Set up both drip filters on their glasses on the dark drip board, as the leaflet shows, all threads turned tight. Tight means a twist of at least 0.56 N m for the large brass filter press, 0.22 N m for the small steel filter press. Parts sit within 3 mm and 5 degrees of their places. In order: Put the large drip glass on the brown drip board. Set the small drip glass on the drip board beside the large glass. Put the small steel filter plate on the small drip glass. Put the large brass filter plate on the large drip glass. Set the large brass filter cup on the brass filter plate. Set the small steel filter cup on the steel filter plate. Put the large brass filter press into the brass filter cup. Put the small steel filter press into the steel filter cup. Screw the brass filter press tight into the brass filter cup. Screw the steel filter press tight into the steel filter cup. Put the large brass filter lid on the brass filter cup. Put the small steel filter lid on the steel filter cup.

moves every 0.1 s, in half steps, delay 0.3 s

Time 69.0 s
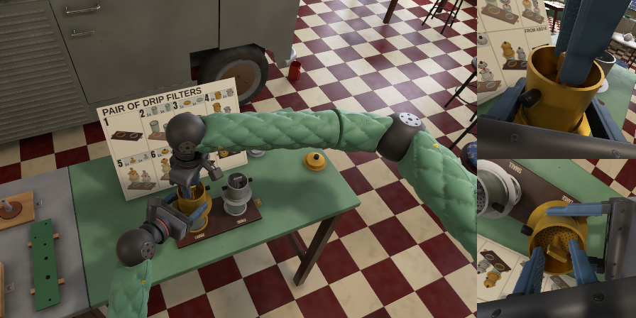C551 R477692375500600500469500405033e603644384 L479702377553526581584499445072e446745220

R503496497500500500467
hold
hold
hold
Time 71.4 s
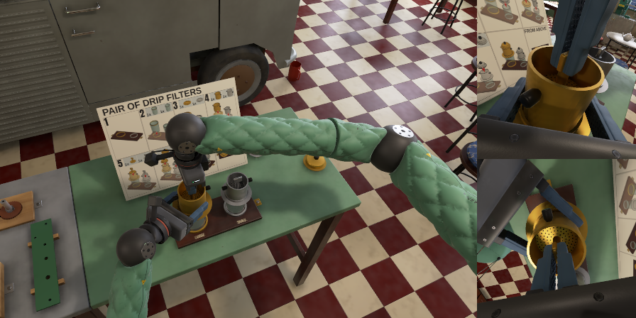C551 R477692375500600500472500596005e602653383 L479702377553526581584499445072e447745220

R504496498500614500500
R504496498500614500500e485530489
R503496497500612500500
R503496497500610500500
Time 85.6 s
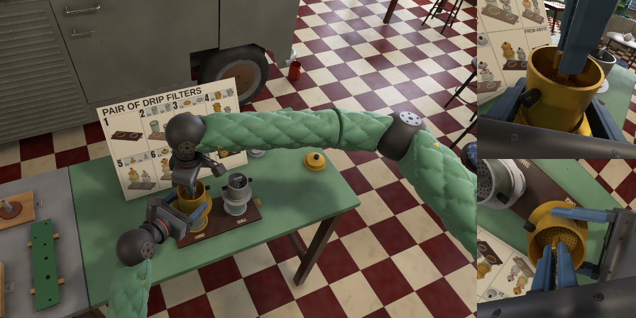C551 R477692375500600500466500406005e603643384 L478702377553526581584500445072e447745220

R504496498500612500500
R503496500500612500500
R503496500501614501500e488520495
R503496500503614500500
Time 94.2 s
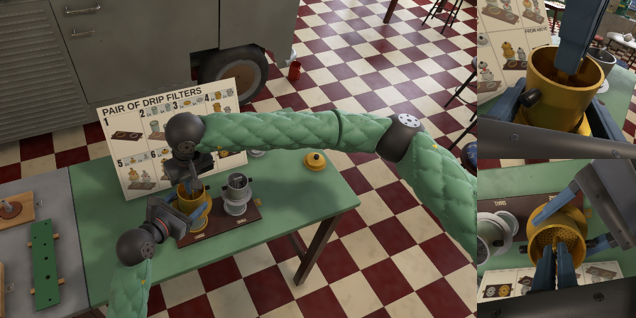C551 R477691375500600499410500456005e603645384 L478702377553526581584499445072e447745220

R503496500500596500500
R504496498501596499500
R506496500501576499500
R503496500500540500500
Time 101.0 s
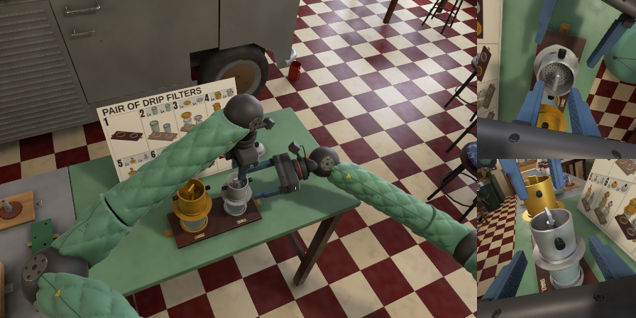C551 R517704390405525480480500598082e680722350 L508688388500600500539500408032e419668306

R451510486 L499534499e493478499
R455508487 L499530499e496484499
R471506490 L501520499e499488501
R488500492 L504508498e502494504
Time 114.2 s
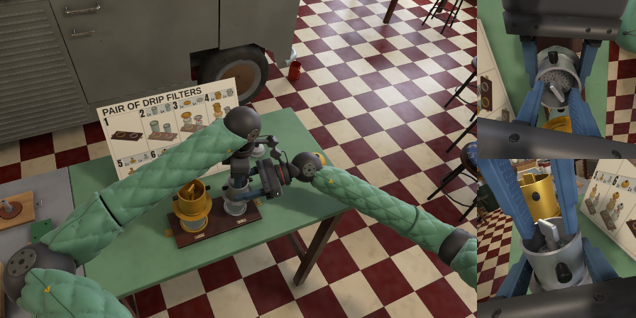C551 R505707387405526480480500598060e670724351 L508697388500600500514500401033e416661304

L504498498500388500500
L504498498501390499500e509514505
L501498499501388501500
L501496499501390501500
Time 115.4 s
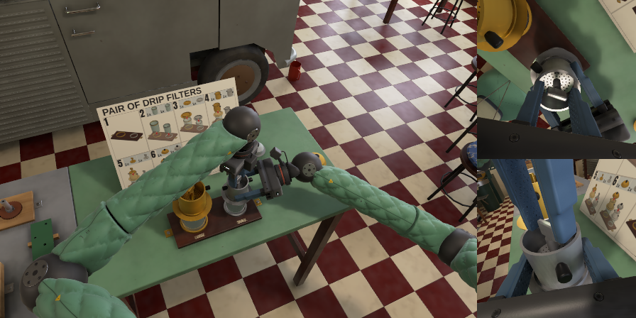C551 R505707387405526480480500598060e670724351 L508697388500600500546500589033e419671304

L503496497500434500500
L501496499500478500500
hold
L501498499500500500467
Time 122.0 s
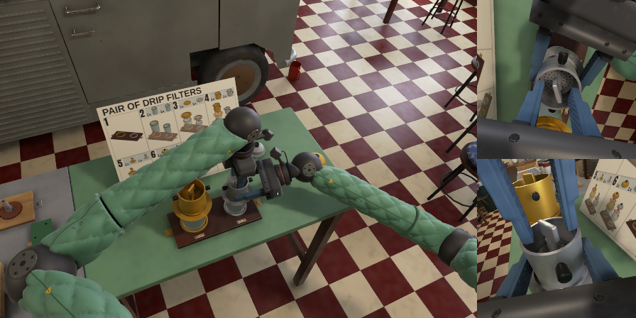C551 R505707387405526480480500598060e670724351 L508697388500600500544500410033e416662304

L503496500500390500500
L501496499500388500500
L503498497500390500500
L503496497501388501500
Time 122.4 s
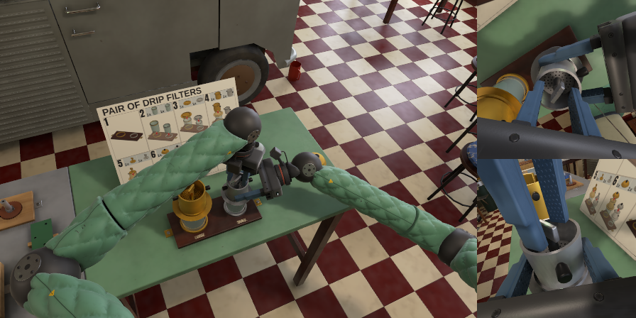C551 R505707387405526480480500598060e670724351 L508697388500600500596500473033e417665304

L501498499501388501500
L501498499500390500500
L501496499500388500500
L504498498500388500500
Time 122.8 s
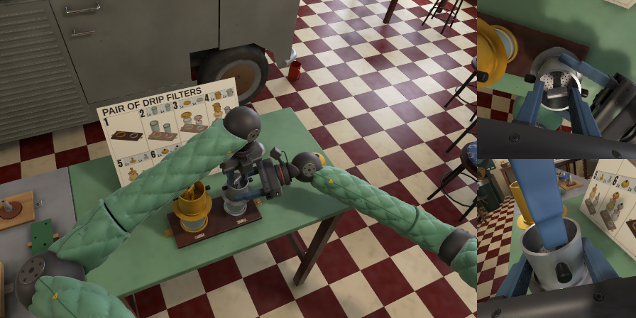C551 R505707387405526480480500598060e670724351 L508697388500600500584500554033e418669304

L504498498500386500500e512518508
L503496497500390500500
L501496499501414501500
L503496500500458500500
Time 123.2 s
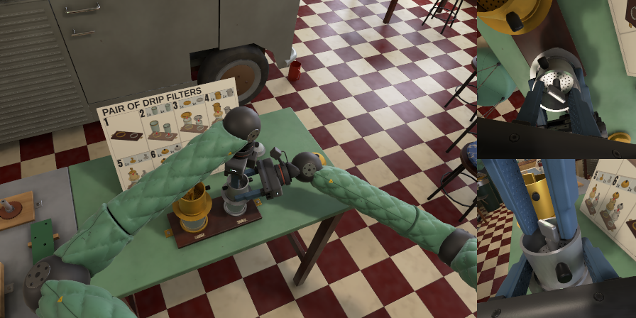C551 R505707387405526480480500598060e670724351 L508697388500600500516500599033e420673304

L504498498
hold
L503498497501500501467
L501496499
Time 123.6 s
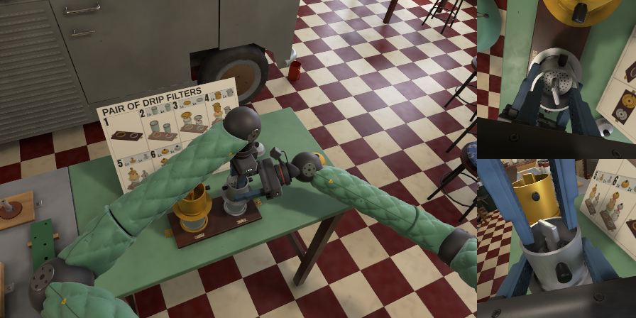C551 R505707387405526480480500598060e670724351 L508697388500600500458500591033e421676304

hold
hold
hold
hold
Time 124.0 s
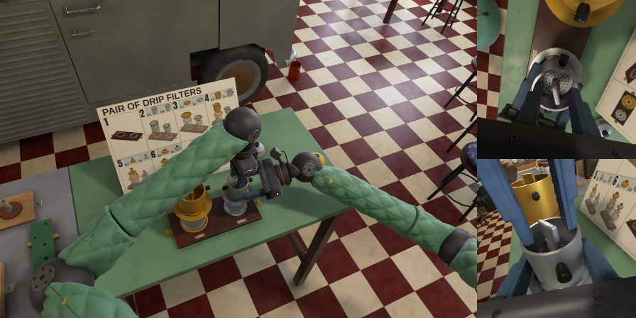C551 R505707387405526480480500598060e670724351 L508697388500600500457499591032e421676304

L503498500500526500500
L503498500500570500500
L504496498500600500500
L503496497500610500500
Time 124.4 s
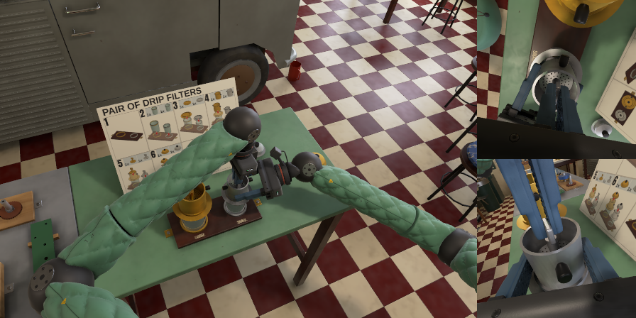C551 R505707388405526480480500598060e670724351 L508697388500600500458500591005e421676304

L503496497500612500500
L503496497500610500500
L504496498499612501500
L503496497499612501500
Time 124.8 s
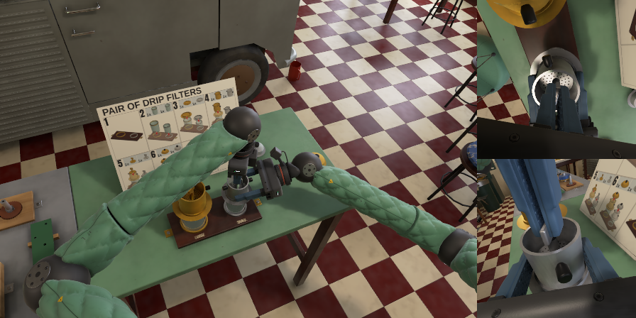C551 R505707387405526480480500598060e670724351 L508697388500600500522500598005e419672304

L503496497499612501500
L501498496499610501500
L500496497499612501500
L500496497499614501500
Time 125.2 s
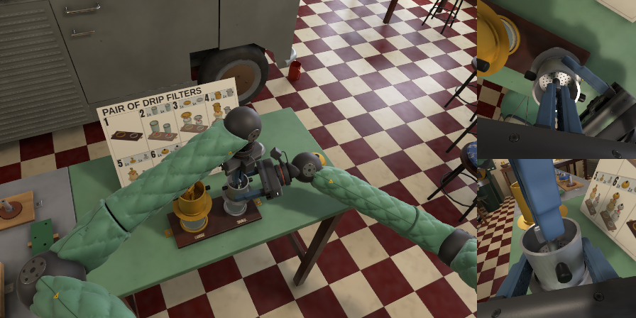C551 R505707387405525480479500598060e670725351 L508697388500600500587500549005e418668304

L500496497499610501500
L500496497499612501500
L500496497499614501500
L500496497499612501500
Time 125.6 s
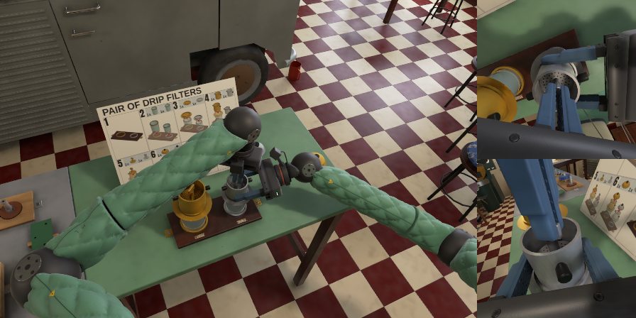C551 R505707387405526480479500598060e670724351 L508697388500600501595500469005e417665304

L500496497499614501500
L499496499500612503500e502484507
L499496499500610503500
L499496499500612503500
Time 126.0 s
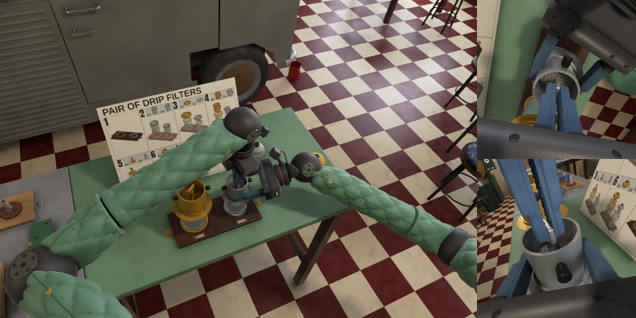C551 R504707387405526480480500598060e669724351 L508697388501600500540500409005e416662304

L499498499500612503500
L500496500500612503500
L499496501500610503500
L499496501501612501500
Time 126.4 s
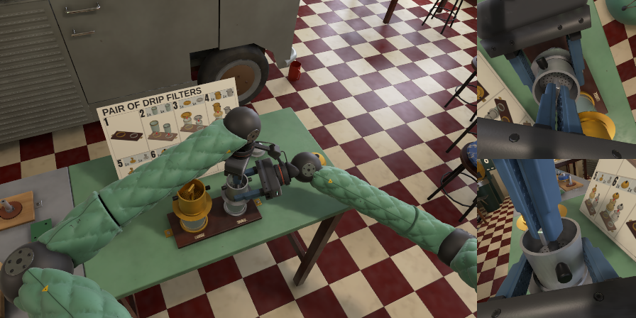C551 R505707387405526480480500598060e670724351 L508697388501600500459500409005e415658304

L500496500501612501500
L500496500501612501500
L500496500501610501500
L500496500501610501500e502486507
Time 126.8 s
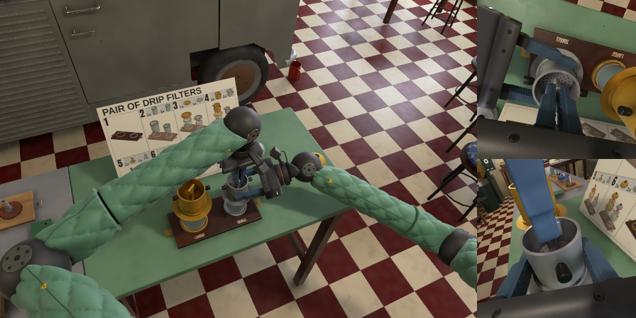C551 R505707388405526481480500598060e670724351 L508697388500600499405500469005e415656304

L501496501501588501500
L501496501501542501500
hold
hold
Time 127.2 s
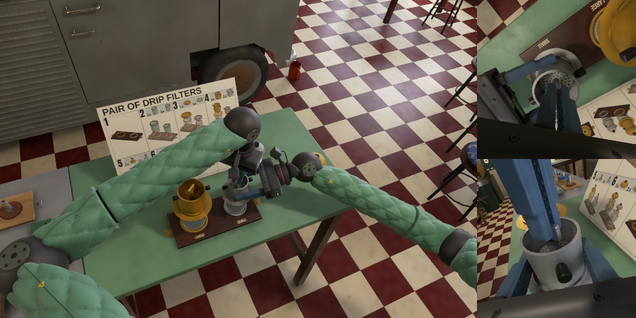C551 R505707388405526481480500598060e670724351 L508697388500600499414500550005e414653304

L503496500501500501528
hold
hold
hold
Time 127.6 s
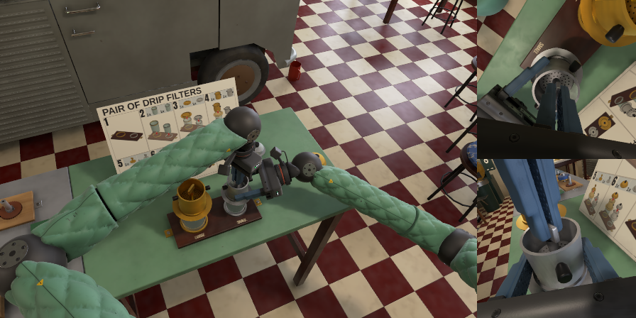C551 R505707388405526481480500598060e670724351 L508697388500600500425500566005e414652304

L501496499
hold
L501496499500492500500
L503496497500452500500
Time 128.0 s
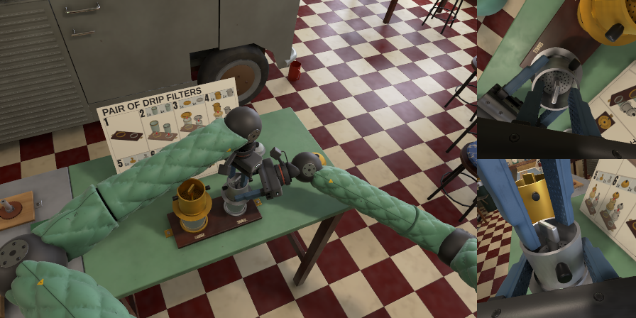C551 R505707387405526480480500598060e670724351 L508697388499600500425500566033e415652305

L503496497500412500500
L503498500500394500500
L503498500501388501500
L503498497501388501500
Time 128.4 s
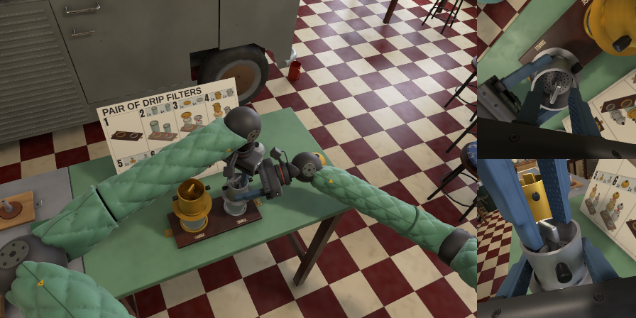C551 R505707387405526480480500598060e670724351 L508697388499600500411500546033e414653304

L503496497501388499500
L501496499501388499500
L501498499500390500500
L504498498500388500500
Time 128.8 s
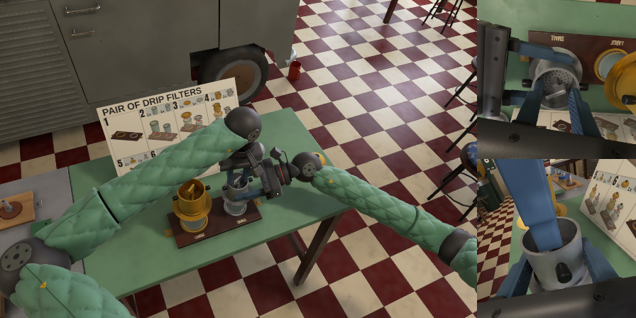C551 R505707387405526480480500598060e670724351 L508697388499600500406499465033e415655305

L504496498501390501500e507510507
L501496499501390501500
L501496499500390500500
L503498497500388500500
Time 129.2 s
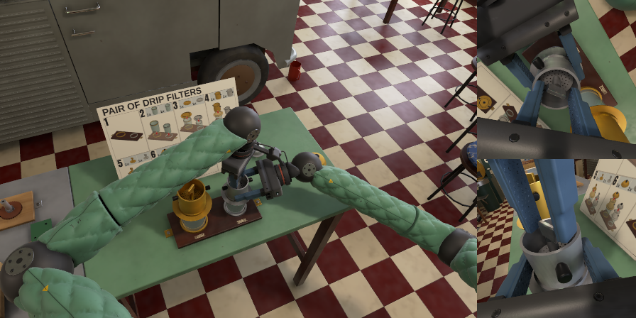C551 R505707387405526480480500598060e670724351 L508697388500600500464500407033e415659304

L504498498500388500500
L503498500501390501500
L501496499501388501500
L503496497500390500500
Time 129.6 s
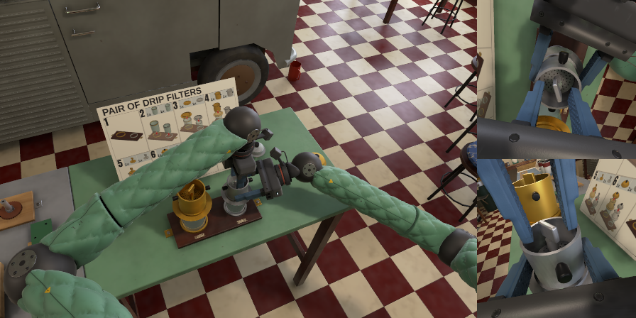C551 R505707387405526480480500598060e670724351 L508697388500600500544500410033e416661304

L504496498500388500500
L504496498501388501500e507512507
L503498497501388501500
L501498499500388500500
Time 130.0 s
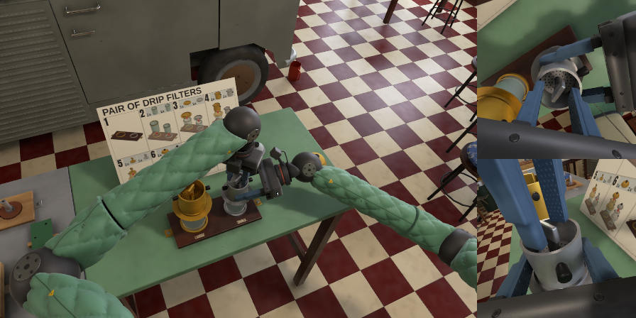C551 R505707387405526480480500598060e670724351 L508697388500600500596500473033e417665304

L501498499500390500500
L501496499501390501500
L503498497501390501500
L504496498500386500500
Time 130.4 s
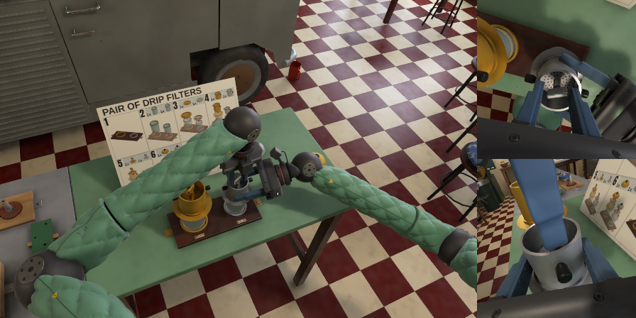C551 R505707387405526480480500598060e670724351 L508697388500600500584500554033e418667304

L503496500500388500500
L503498500500388500500
L503498497501394501500
L503496497501436501500
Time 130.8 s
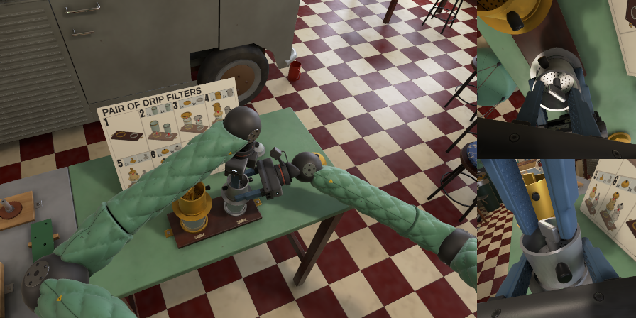C551 R505707387405526480480500598060e670724351 L508697388500600500517500599033e419672304

L503496497500478500500
hold
L503498500500500500467
hold
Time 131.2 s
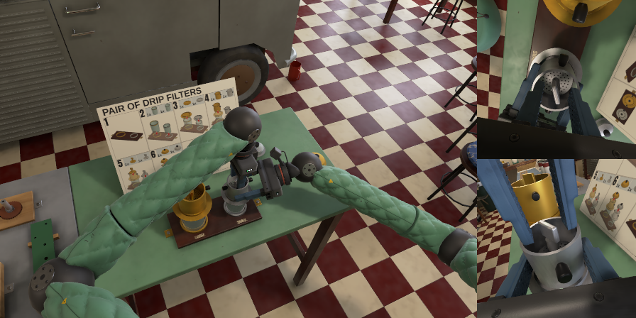C551 R505707387405526480480500598060e670724351 L508697388499600500458499591033e421676304

hold
hold
L501496499
hold
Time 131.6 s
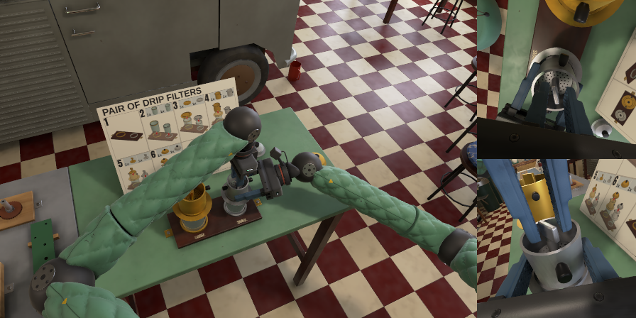C551 R505707388405526480480500598060e670724351 L508697388500600500457500590011e421676304

L501496499500508500500
L503496500500544500500
L503496500500584500500
L503496500500606500500
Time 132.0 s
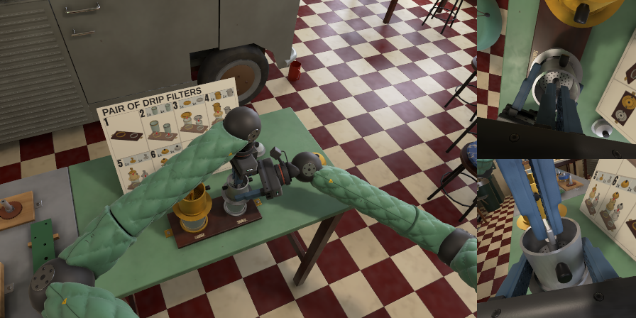C551 R505707387405526480480500598060e670724351 L508697388500600500458500591005e421676304

L503496497500608500500
L503496497500608500500
L503496497500608500500
L503496497500608500500
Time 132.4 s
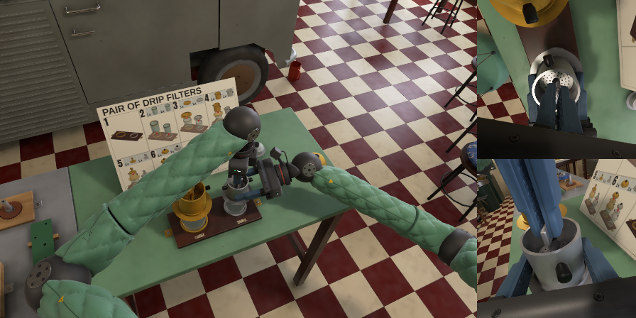C551 R505707387405526480480500598060e670724351 L508697388500600500518500598005e420673304

L503496497499606501500
L501496499499608501500e499478507
L501496499499608501500
L500496497500608500500
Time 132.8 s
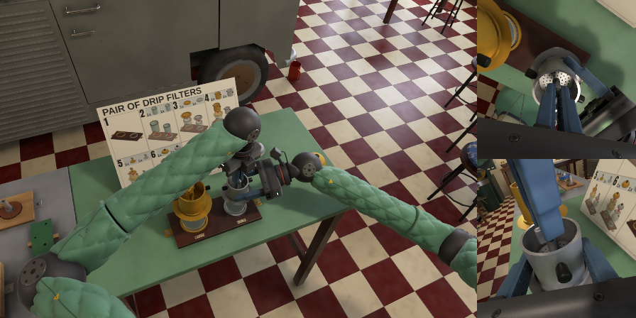C551 R505707387405526480479500598060e670724351 L508697388500600500583500555005e418669304

L501496496499606501500
L500496497499606501500
L501496499499606501500
L501496499499606501500
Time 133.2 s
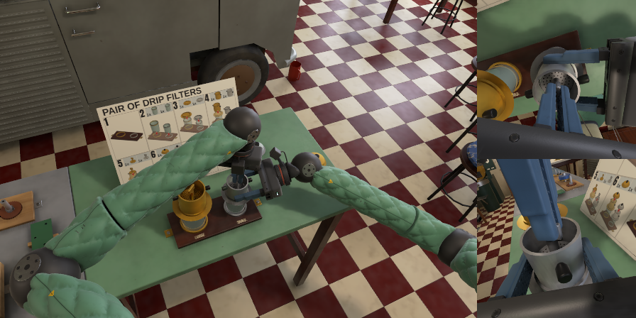C551 R505707387405526480480500598060e670724351 L508697388500600500597500478005e417665304

L500496497499602501500
L500496497499562501500
L500496497500524503500
L500496497500506503500
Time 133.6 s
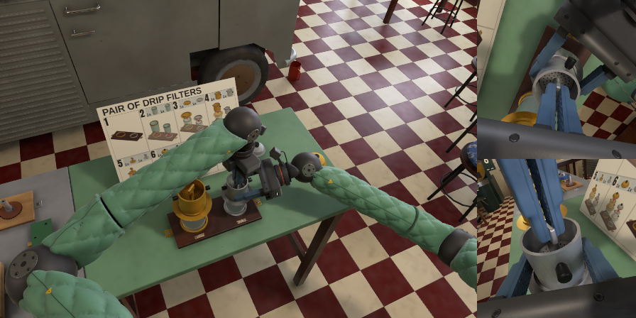C551 R505707387405526481480500598060e670724351 L508697388500600500553500415005e416662304

hold
L499496499500504503500
L499496499500512503500
L500496497499518501500
